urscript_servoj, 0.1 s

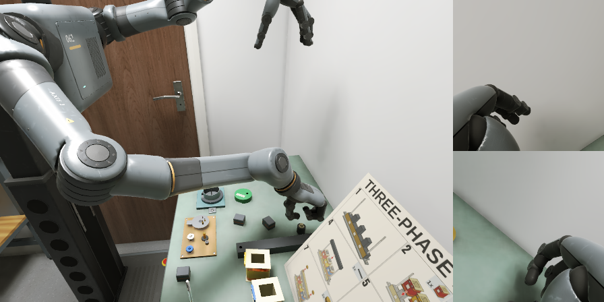R joints 35 43 -54 75 28 -43 50, 673 -254 55, 0 0 -100, 100 0 0, 14, tips 17 25 107, 26 67 109, 6 44 75, -13 41 67. L joints 95 21 -50 62 -127 92 -128, 631 -109 485, 0 -1 -100, -100 0 0, 96, tips 17 13 122, 29 -106 123, 6 -107 125, -18 -107 121. Torso joints 770. Camera 450 -728 550, 4 87 -49, 100 -8 -6
servoj([0.6102, 0.7506, -0.9501, 1.3055, 0.4889, -0.7518, 0.8737]) # right
rq_move(219) # right
set_thumb([0.017, 0.025, 0.107]) # right
set_index([0.026, 0.067, 0.109]) # right
set_middle([0.006, 0.044, 0.075]) # right
set_ring([-0.013, 0.041, 0.067]) # right
servoj([1.6553, 0.3711, -0.8662, 1.0780, -2.2232, 1.5991, -2.2287]) # left
rq_move(0) # left
set_thumb([0.017, 0.013, 0.122]) # left
set_index([0.029, -0.106, 0.123]) # left
set_middle([0.006, -0.107, 0.125]) # left
set_ring([-0.018, -0.107, 0.121]) # left
set_torso([0.770])

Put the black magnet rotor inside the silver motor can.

servoj([0.6066, 0.7289, -0.9540, 1.2686, 0.4680, -0.7271, 0.8803]) # right
rq_move(217) # right
set_thumb([0.018, 0.025, 0.107]) # right
set_index([0.026, 0.068, 0.109]) # right
